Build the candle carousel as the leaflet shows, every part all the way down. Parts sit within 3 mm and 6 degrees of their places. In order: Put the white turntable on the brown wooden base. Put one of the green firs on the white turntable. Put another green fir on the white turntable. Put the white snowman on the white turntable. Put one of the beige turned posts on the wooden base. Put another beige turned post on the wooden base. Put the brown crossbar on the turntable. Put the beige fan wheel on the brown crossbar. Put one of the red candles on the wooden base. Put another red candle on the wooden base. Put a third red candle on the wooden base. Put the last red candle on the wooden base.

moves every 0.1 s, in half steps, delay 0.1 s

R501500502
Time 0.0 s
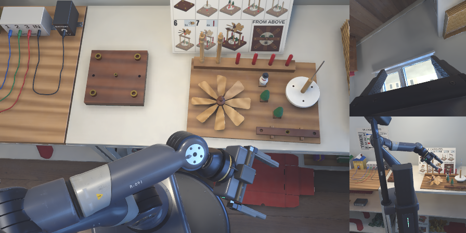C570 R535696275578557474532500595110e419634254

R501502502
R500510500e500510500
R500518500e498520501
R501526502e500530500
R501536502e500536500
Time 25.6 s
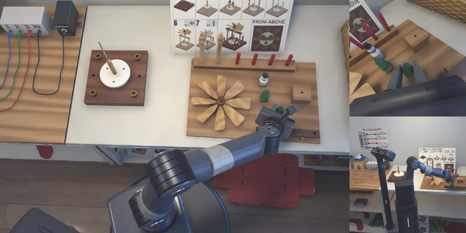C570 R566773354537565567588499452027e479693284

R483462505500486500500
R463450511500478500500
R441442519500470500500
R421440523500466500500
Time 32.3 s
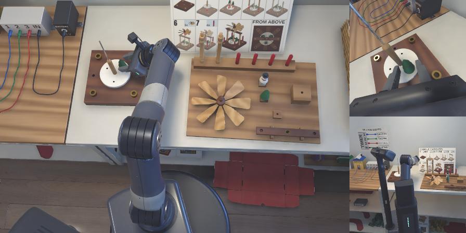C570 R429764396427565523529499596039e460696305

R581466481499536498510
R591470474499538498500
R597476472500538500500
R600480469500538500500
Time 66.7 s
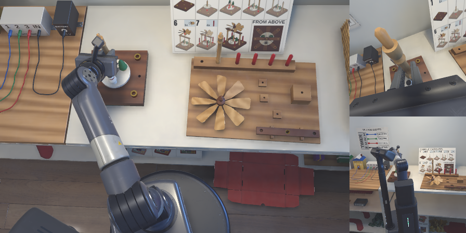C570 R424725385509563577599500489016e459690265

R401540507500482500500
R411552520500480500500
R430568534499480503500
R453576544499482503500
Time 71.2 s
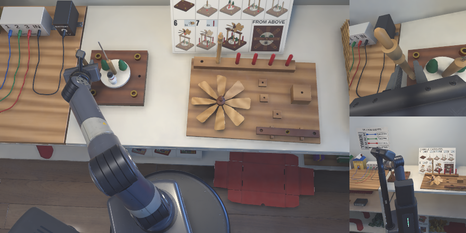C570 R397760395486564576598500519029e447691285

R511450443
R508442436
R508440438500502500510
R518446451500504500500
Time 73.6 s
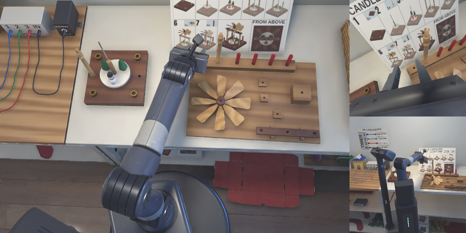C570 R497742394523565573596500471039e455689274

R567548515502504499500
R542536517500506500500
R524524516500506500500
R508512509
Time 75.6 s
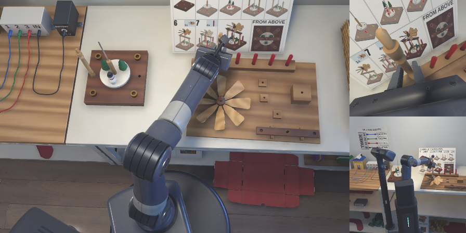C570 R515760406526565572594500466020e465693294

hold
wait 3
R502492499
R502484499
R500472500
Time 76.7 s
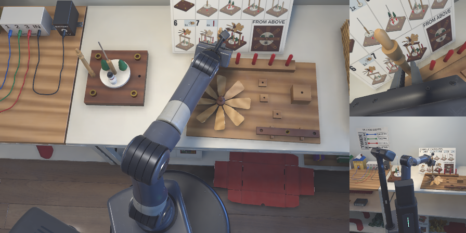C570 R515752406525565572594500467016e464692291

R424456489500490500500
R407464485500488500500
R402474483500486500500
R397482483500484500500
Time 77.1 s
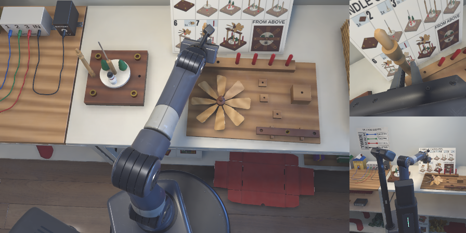C570 R500743404521565573596499473016e459690283

R397488483499484503500
R395492483499482503500
R395498483500482500500
R395508483500482500500
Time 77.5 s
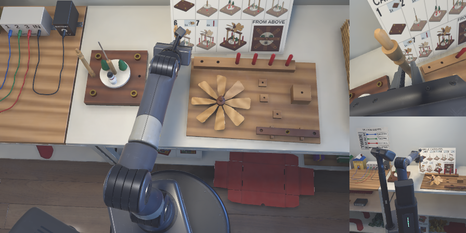C570 R480740400513565575598500483016e455689274

R395516483501482502500
R398524485499484503500
R404530484498486501500
R418540487500488500500
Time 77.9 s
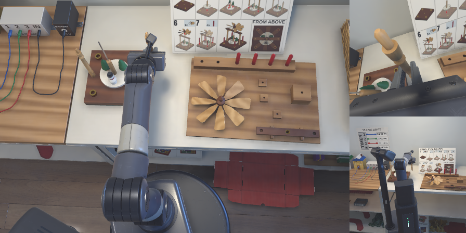C570 R455743396503565576600500496016e455689269

R439544489501492502500
R465540493
R486530497500498500500
R496518500500498500500
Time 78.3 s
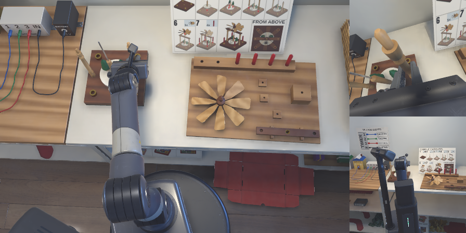C570 R441752394498565576600500502016e455689270

R500506500
hold
hold
hold
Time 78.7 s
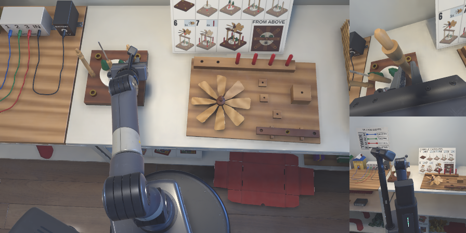C570 R441754394497565576600500503016e455689271

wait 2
R502500499
R504504500
R503506501
R500508500
R499510498
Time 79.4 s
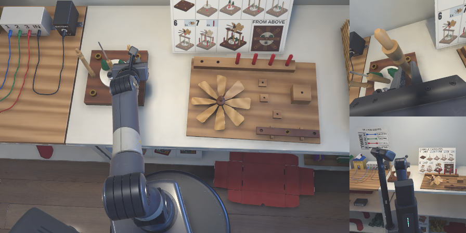C570 R441755394497565576600500503016e455689271

R501510497
R502510499
R502510499
R500510500
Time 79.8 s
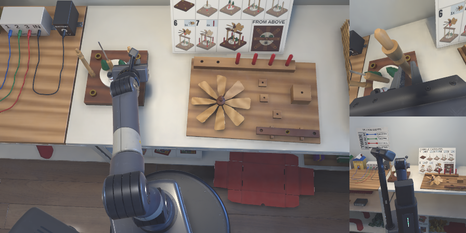C570 R441757394497565576600500503016e455689272

R500510500
R500510500
R502508499
R502508499
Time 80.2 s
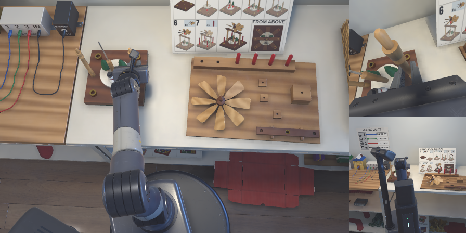C570 R441759394498565576600500503016e455689273

R502508499
hold
hold
R500500500498500501513
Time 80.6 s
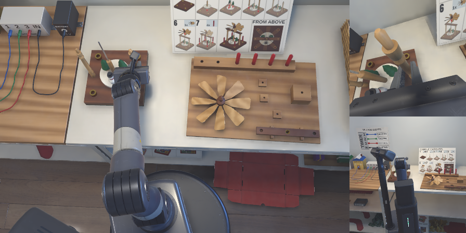C570 R441761394497565576600501503016e455689273

hold
hold
hold
hold
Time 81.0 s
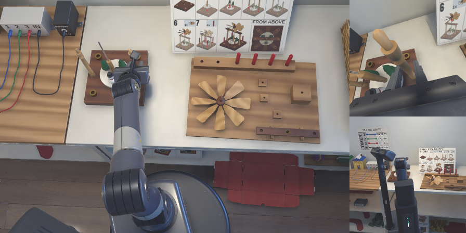C570 R441761394497565576600501503029e455689273

hold
R503490488500504500500
R504480472500508500500
R503480455500514500500
R501490445498518501500
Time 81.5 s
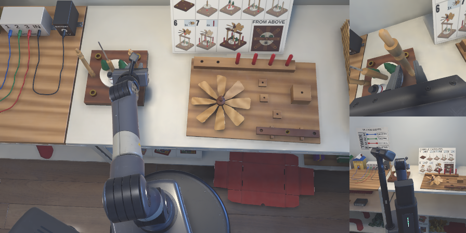C570 R442758390500565576600501499029e455689270

R500510448496518502500
R503530460499516503519
R520534470499518503500
R543526473497522503500
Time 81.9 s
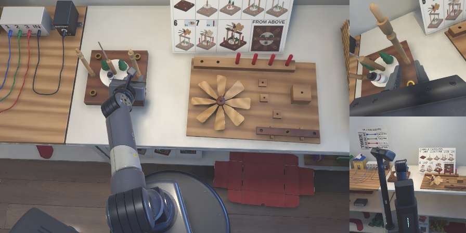C570 R442762380509566575599502486038e458690262

R570514475494528502500
R591508474494534502500
R604500473497536503500
R608494474497538503500
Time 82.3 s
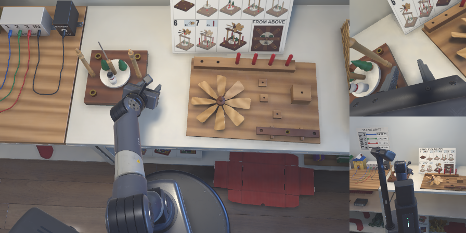C570 R458765374523569569593504464048e457690259

R611490475497538503500
R612488477495538504500
R612486477494538502500
R614484478494538502500
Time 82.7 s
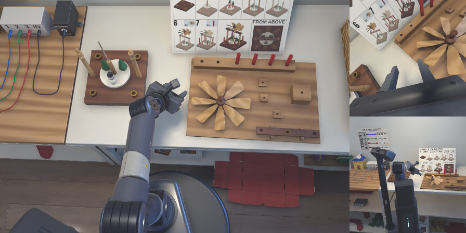C570 R482763369539572558580506440048e454691257

R614484476497538503500
R612486477497538503500
R613486474496538502500
R612488472494538502500
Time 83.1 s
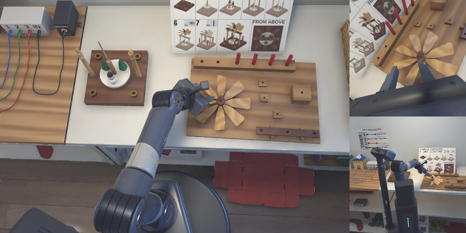C570 R503760365549574546563506423048e451690262

R611488470494538502500
R610492469496536502500
R611494464496538502500
R607498461496538502500
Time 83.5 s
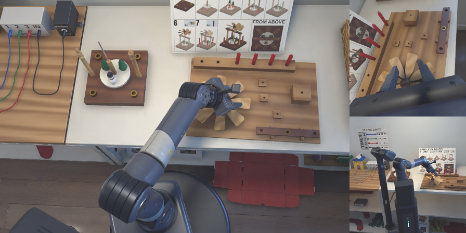C570 R530758357559577526536504407048e454689271

R602506455496536502500
R597516448497534503500
R585530440497530503500
R577542435496528502500
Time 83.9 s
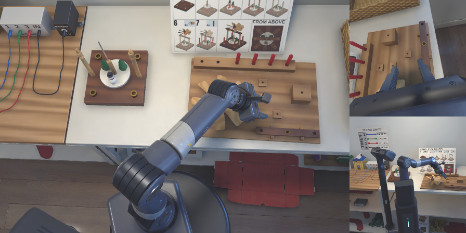C570 R551760347561579509511503401048e461690280

R565548442496522502500
R555550455498518501500
R540542472498512501500
R525528487498506501500
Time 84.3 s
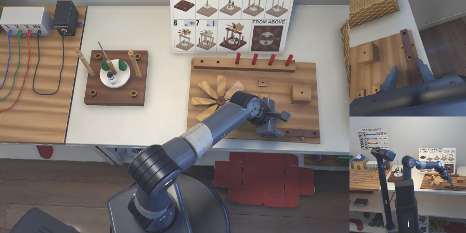C570 R563769337560580499496501400048e470692286

R512512497
R504504498499502498500
hold
hold
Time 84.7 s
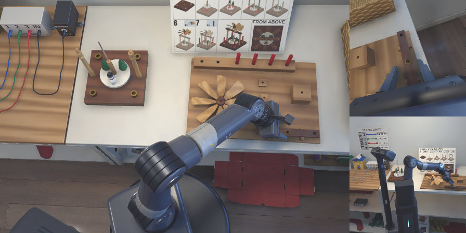C570 R567773335560580496493500400048e473693288

R507512501
R517524499
R523532497
R521530498503500501500
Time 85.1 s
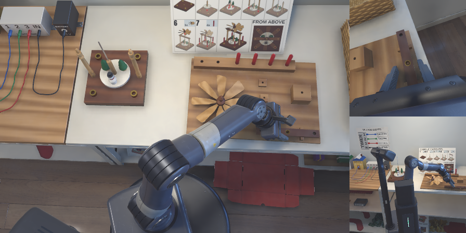C570 R568776335560580496493500400048e475693289

R517524499
R511516500
hold
R500502500
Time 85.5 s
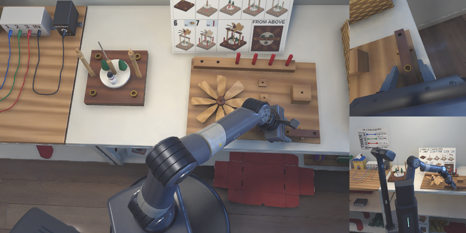C570 R572781335560580497493501400048e479695291

hold
R499500498500500500467
hold
R500500500
hold
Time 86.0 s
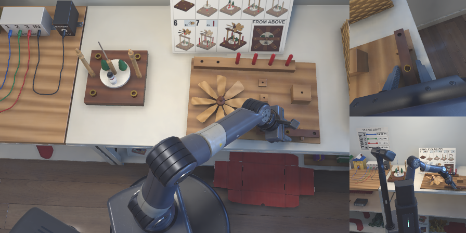C570 R572781335560580497493501400036e479695291

hold
hold
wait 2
R500494500
R500488500
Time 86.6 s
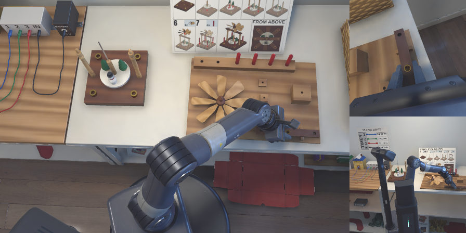C570 R573781335560580497493501400025e479695291

hold
hold
hold
R496488502500494500500
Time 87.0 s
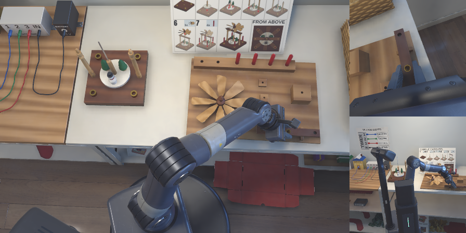C570 R573780335560580497493501400025e479695291

R491474504499488498500
R479458511500480500500
R467448518500472500500
R451440523500466500500
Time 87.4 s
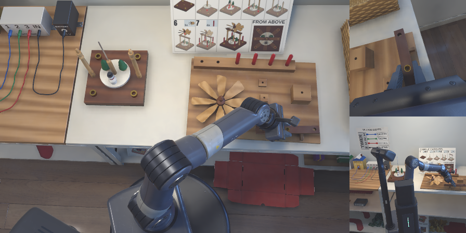C570 R571776336561580500499501400025e475693288

R440436528500464500500
R434436530500462500500
R432436533500462500500
R430436534501462502500
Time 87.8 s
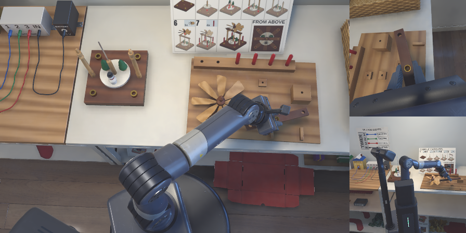C570 R560763341559579515524500403025e463690280

R428438535501462502500
R425438534500462500500
R422438535500462500500
R422440535501462502500
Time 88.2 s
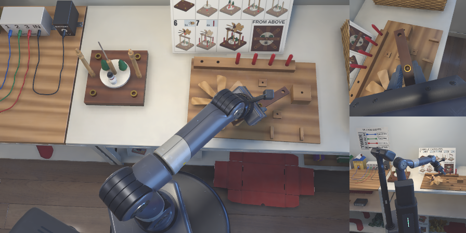C570 R542748349551579533554500416025e453689271

R422442535501462502500
R421444533500462500500
R421448533500462500500
R421450533499462503500
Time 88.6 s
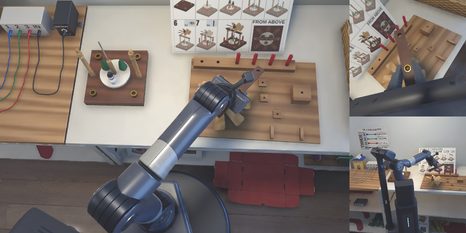C570 R527737355542579544573500432025e448690265

R421452533499462503500
R421456533500462500500
R419456534500462500500
R421460533501462502500
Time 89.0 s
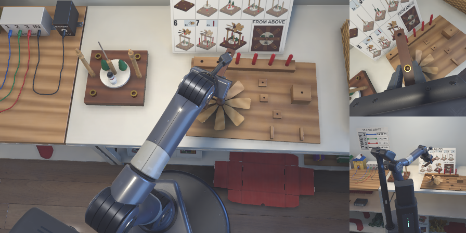C570 R508725363526580555591499458025e447690261

R422462531501462502500
R420464532501462502500
R418466532500462500500
R420472532500462500500
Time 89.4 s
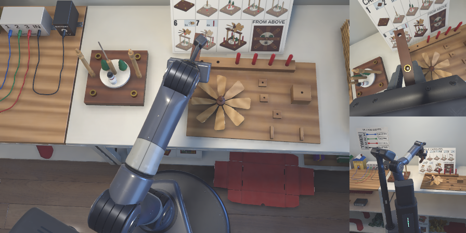C570 R490717369509580560599500485025e449690261

R419474530499462503500
R421476529499462503500
R421476529500462500500
R421480529500462500500
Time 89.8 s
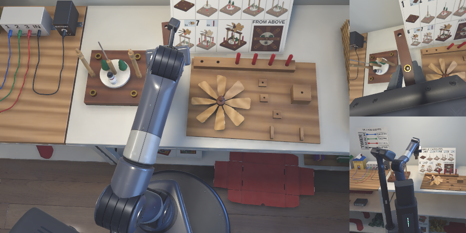C570 R473711375492580560599499514025e452690265

R422482526501462502500
R424484526501462502500
R426486525500462500500
R428488524498462501500
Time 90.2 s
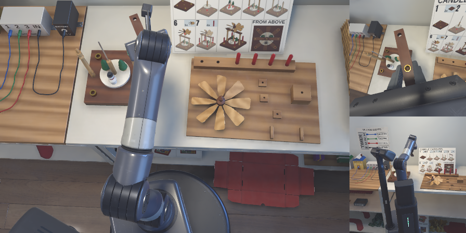C570 R456707381476580555591499541025e455689272

R431492523499462503500
R435496521501462502500
R437500520501462502500
R441504519500462500500
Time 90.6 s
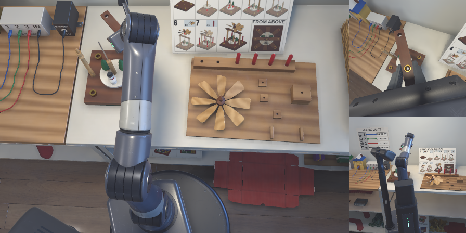C570 R440705386461580546576499565025e456690282

R446510516500462500500
R450516515501462502500
R455520512501462502500
R461524510500462500500
